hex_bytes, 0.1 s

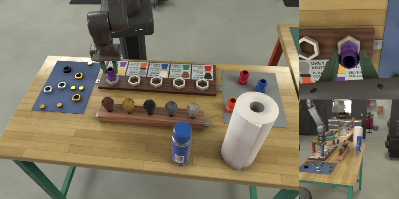R -205 721 756, 0 100 0, -100 0 6, 35. Camera 1566, -5 77 64, 100 6 0

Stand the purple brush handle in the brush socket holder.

7FB800825800800800BC4
